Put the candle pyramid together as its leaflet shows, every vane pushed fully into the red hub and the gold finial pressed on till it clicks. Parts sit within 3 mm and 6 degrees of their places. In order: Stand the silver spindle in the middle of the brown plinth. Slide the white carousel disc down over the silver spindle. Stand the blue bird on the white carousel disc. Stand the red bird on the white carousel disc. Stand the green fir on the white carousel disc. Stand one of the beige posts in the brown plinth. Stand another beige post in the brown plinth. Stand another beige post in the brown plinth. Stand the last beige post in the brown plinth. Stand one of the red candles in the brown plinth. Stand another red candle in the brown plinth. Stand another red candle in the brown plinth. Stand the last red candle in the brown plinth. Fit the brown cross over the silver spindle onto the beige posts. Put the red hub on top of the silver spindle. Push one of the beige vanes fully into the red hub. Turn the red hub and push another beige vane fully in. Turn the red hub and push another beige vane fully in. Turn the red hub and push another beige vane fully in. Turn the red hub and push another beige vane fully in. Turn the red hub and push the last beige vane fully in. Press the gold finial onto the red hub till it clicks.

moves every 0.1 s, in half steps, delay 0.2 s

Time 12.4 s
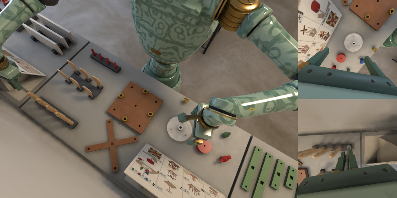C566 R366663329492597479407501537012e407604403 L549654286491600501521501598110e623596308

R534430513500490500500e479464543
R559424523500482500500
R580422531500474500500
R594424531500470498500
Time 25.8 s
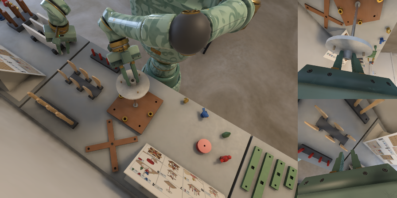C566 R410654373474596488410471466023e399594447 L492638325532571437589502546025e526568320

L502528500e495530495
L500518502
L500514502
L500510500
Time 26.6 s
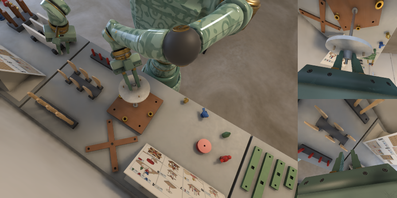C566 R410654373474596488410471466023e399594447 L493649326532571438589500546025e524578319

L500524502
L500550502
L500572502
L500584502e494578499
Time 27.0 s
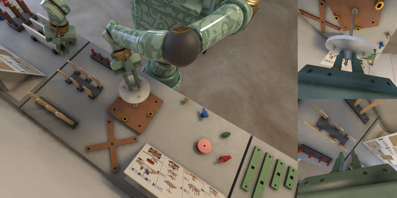C566 R410654373474596488410471466023e399594447 L493650326532571438589500546025e523580319

L502590502e498586502
L502590502e501584504
L500590502e503582509
L500590502e506582511
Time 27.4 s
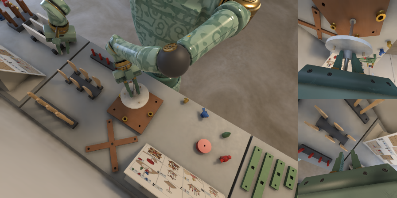C566 R410654373474596488410471466023e399594447 L492669326533571437588500547025e522595320

L500580502
L502568502
L502546502
L500528502
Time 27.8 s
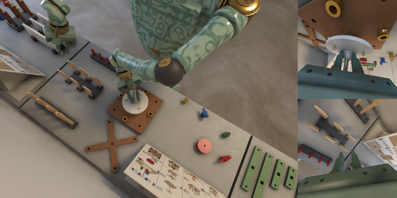C566 R410654373474596488410471466023e399594447 L492688326533570437589500547025e522612322

L500518502
L502514502
L502508502
hold
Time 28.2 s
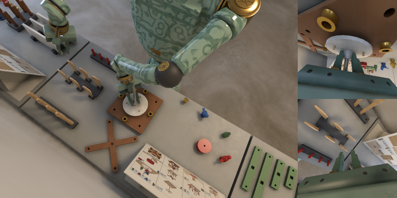C566 R410654373474596488410471466023e399594447 L492696325533570437589500546025e523618324

hold
L502498502502500500511
hold
L500496502
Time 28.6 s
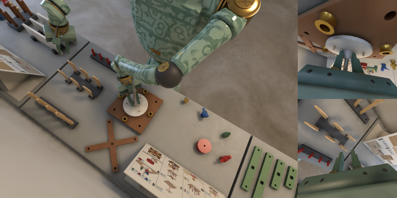C566 R410654373474596488410471466023e399594447 L492697325532570437589500546025e523619325

L494486513
L488470526
L491454545506500503500
L505450559517502507500
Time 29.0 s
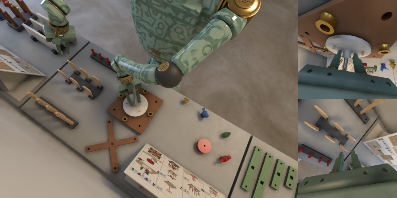C566 R410654373474596488410471466023e399594447 L492696327532571438589500546036e523618325

L546468558536504514500
L583488550551506520500e602508405
L607498529559508523500e656536393
L616504512561508522518e699548406
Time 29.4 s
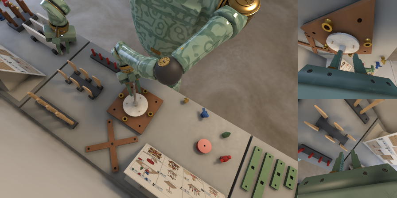C566 R409654373474596488410472466023e399594447 L494687338527581447590499544036e524611320

L616506498559508521500
L615506488559508523500
L616504482559508521500
L615502478557510521500
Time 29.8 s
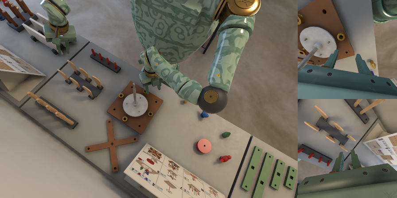C566 R410654373474596488410471466023e399594447 L517688341509599486593497537054e563619301

L612498473551508522500
L610494467542506519500
L612494459528504513500
L610496455517504507500
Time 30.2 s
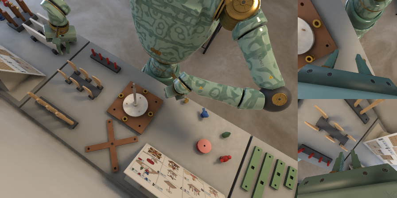C566 R410654373474596488410471466023e399594447 L542688337493596527595499530054e613616306

L609496448510502502500
L606496442
L598502430502502500500
L586510426
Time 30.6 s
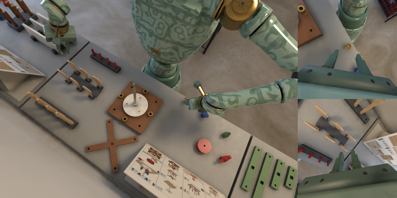C566 R410654373474596488410471466023e399594447 L566687327487590541596501528054e635604319

L564524441
L540532462
L517526482
L505512497
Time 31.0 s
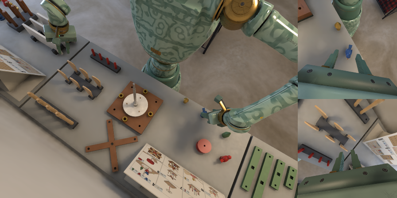C566 R410654373474596488410471466023e399594447 L584689313487590542596501528054e640599324

L500504502
hold
L500500502
hold
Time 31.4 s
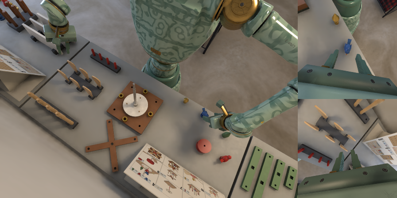C566 R410654373474596488410471466023e399594447 L586693310487590542596501527054e639600323

hold
L496520512498500500500
L494540523498502500500
L491552529
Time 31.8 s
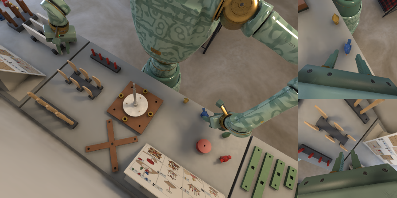C566 R410654373474596488410471466023e399594447 L586693311488590542596501527054e639600323

L492554527
L495546521
L498532516
L499514508
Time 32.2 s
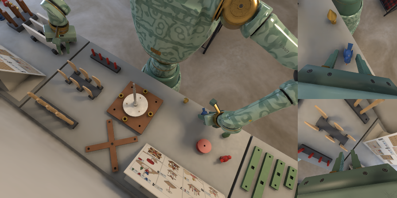C566 R410654373474596488410471466023e399594447 L584704316488590542596500526054e636605321

L500504502
hold
L500498502500500500460
L500498502500502500460
L500500500500502500460
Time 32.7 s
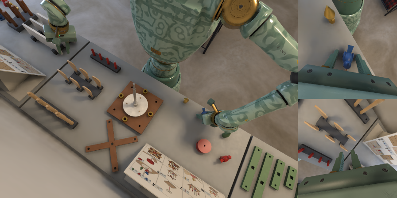C566 R410654373474596488410471466023e399594447 L584708318488590541596500526054e635607320

L500500500500500500490
L500500500500498500490
L500500500500500500490
hold
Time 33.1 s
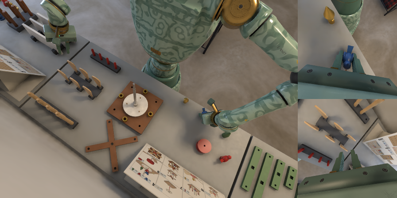C566 R410654373474596488410471466023e399594447 L584707318489590542597500526027e635607320

hold
hold
hold
L498480500500498500500
L488458500500492500500
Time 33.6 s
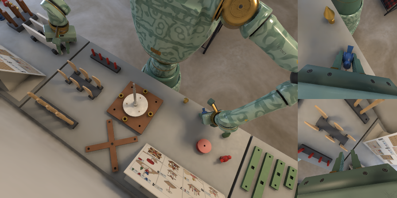C566 R410654373474596488410471466023e399594447 L584707318489590542597500526027e635607320

L453450501500472500500
L419452501502452500500
L397462500502440500500
L389472497502436500500e477508478
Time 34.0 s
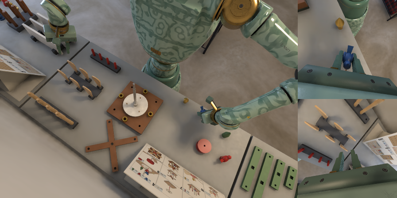C566 R410654373474596488410471466023e399594447 L577699318483590539592500540027e637604321

L389480497500436502500
L389486495500434502500
L389488495500434502500
L392488493500434500500
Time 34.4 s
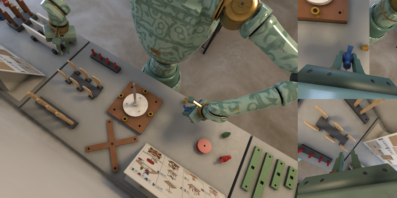C566 R410654373474596488410471466023e399594447 L554694317466590528564500577027e633606317

L392486493500434500500
L392482493500436500500
L392480493500436502500
L394480493500434502500
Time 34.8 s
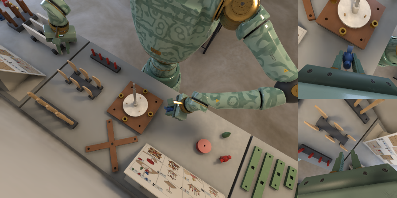C566 R410654373474596488410471466023e399594447 L530691316457590510520499598027e622613311

L394484493498434500500
L398490492498436500500
L422510494498450500500
L450526498500468500500
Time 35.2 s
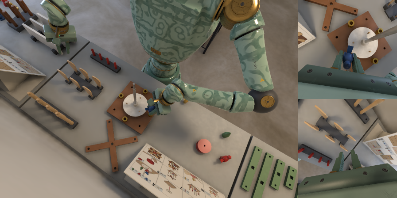C566 R410654373474596488410471466023e399594447 L507687314457590489473499596027e603624305

L476524498500484500500
L494514499
hold
L502502500
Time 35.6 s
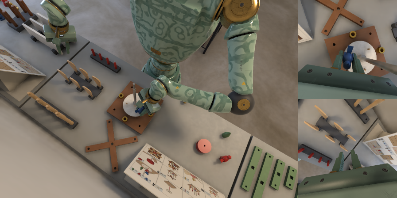C566 R410654373474596488410471466023e399594447 L498691313460590480453499588027e589632306

hold
hold
L500500500
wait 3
L493506509498500500500
L485512516496500499500e477510503
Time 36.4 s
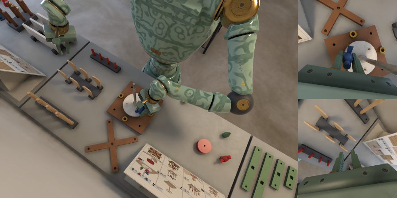C566 R410654373474596488410471466023e399594447 L498692313461590480454499589027e588633306

L488514512
L495512505498500500500
L500512502
L502512500
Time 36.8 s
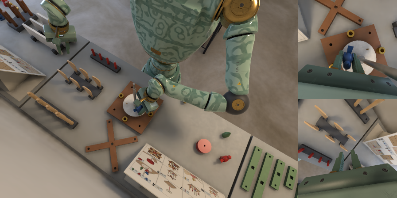C566 R410654373474596488410471466023e399594447 L496694315461589479454501589027e585634307

L502512500
L500512500
L500508502
hold
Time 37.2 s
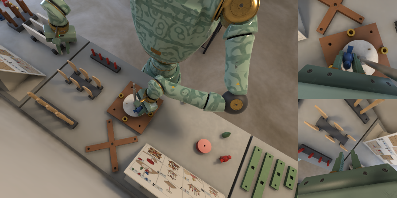C566 R410654373474596488410471466023e399594447 L496697315461589478454501589027e585635308

hold
hold
L502500500500500500511
hold
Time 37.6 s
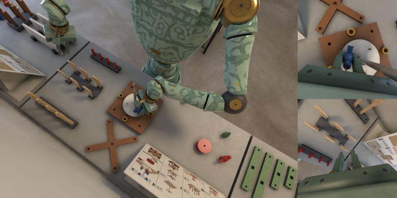C566 R410654373474596488410471466023e399594447 L496698316461589478454501589027e585636308

L500500500
hold
L502496500
L507482505
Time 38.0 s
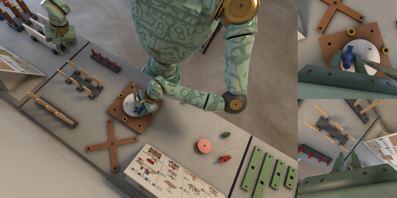C566 R410654373474596488410471466023e399594447 L496698316461589478454501589038e585636308

L515464508
L526442514
L536426514500500498500
L555434497504500490500
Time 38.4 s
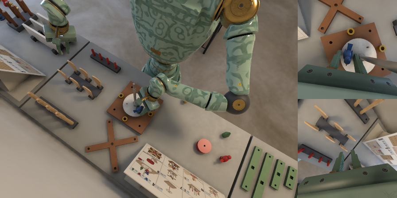C566 R410654373474596488410471466023e399594447 L498693317461589478454501589038e587635307

L577454474509500479500
L591478447515502472500
L600496433515502468516
L601508425516502464500
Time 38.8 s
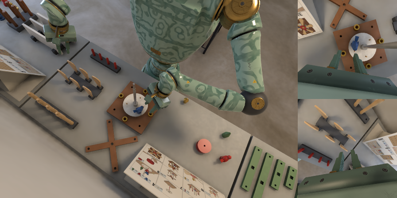C566 R410654373474596488410471466023e399594447 L509681316467592481454502589038e595626304

L599512422518502464500
L598514420518502464500
L598514420516502464500
L598512420516502464500
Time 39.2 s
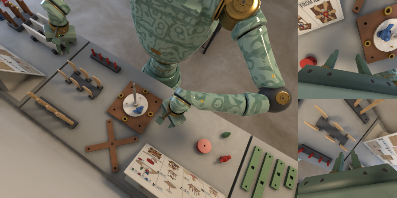C566 R410654373474596488410471466023e399594447 L533682298493600494456502590054e606616303

L598508418516502464500
L596504418516502464500
L596502418515502466500
L598502420516502464500
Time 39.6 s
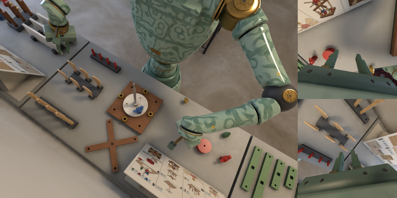C566 R410654373474596488410471466023e399594447 L553684281519598507458502591054e608612303

L600504420514502464500
L601508427514504464500
L599514435513504468500
L584522454510502475500
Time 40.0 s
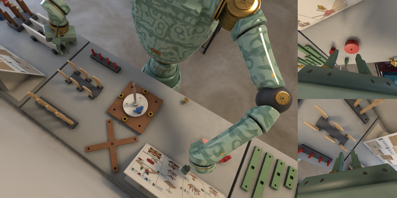C566 R410654373474596488410471466023e399594447 L574685264542589518459501591054e602612300

L565528476505502483500
L536522491502502490500
L514512498
hold
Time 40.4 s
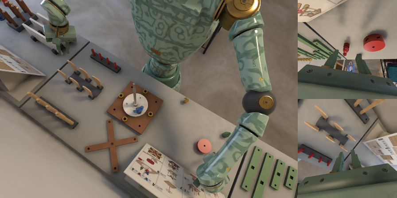C566 R410654373474596488410471466023e399594447 L589690256555580524460500592054e594616300

L502500500
hold
hold
hold
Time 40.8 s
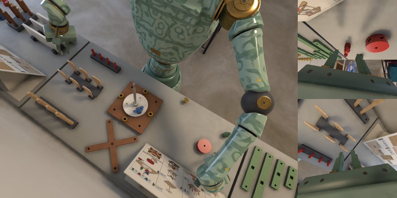C566 R410654373474596488410471466023e399594447 L591691256556579524461501592054e593618300

L511514506
L524530512
L534540515
L536544516
L534544515
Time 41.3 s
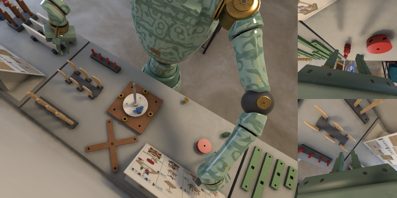C566 R410654373474596488410471466023e399594447 L593693257557579523461501592054e595619301

L530540513
L523530510
L515522506
L510510504
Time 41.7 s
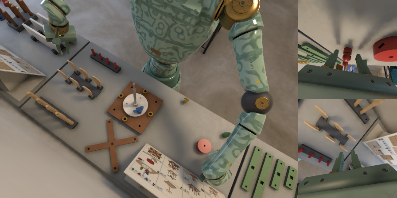C566 R410654373474596488410471466023e399594447 L601704260557579524461501592054e597623303

hold
hold
L500500500500500500460
L500500500500500500460
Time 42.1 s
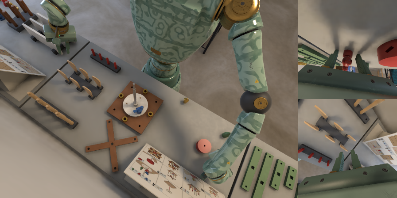C566 R410654373474596488410471466023e399594447 L603707261557579523461501592054e598625304

L500500502500500500460
L500500500500500500490
L500498500500500500490
L500498500498500500490
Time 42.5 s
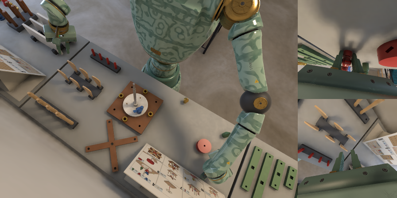C566 R410654373474596488410471466023e399594447 L603707261557579523461501592027e597625304

hold
hold
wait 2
L497478506500498500500e511480494
L490454513500490500500
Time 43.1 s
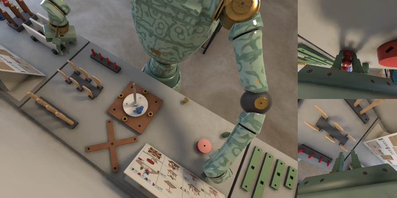C566 R410654373474596488410471466023e399594447 L603707261557579523461502592027e598624304

L466438537502468502500
L439436563502448502500
L421446581502436500500
L411462589504432501500
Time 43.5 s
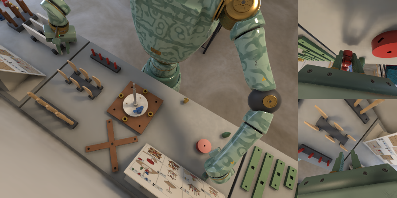C566 R410654373474596488410471466023e399594447 L599699265553580528451502587027e602619303

L405476592504432501500
L402484594504432501500
L398488593502432500500
L397492591502430500500
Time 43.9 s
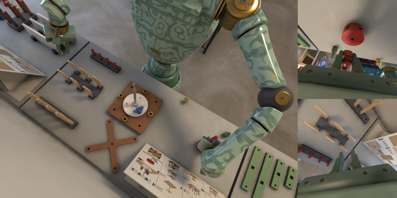C566 R410654373474596488410471466023e399594447 L581690282534580549417501556027e606613302

L397494591502430502500
L397494589502432502500
L399494587502432502500
L400496585502432502500e519502509
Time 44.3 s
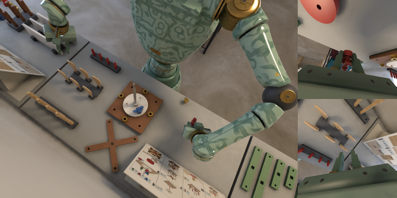C566 R410654373474596488410471466023e399594447 L559689302506580560400501509027e610612304

L409496577501438504500
L421496567499446504500
L432496558500454502500
L435498555500456502500
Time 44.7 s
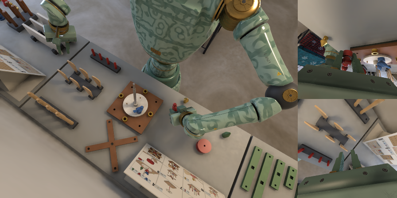C566 R410654373474596488410471466023e399594447 L538688319478580556407500463027e613613305

L424502559500448502500
L413502565500442502500
L414506555502452502500
L430514536501466504500
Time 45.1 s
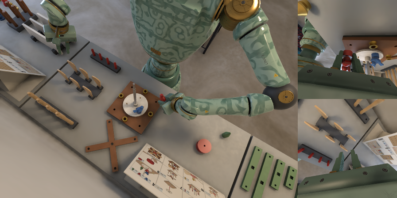C566 R410654373474596488410471466023e399594447 L526689329462580546422499437027e612616306

L457514516502482502500
L481506505
hold
hold
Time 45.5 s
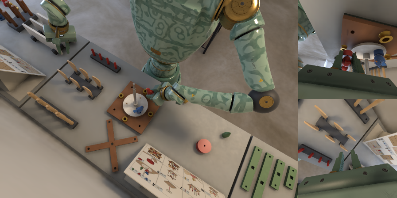C566 R410654373474596488410471466023e399594447 L509691339449579533445499416027e603624305

L500500500
hold
hold
L480502497498498500500
L459506493
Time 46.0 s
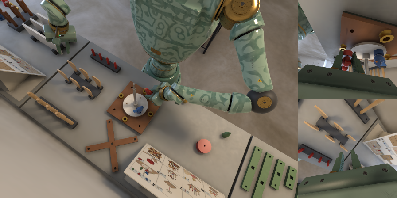C566 R410654373474596488410471466023e399594447 L508692339448579533446499416027e603624305

L447508490496500499500
L449508488
L469510493498500500500
L488512496
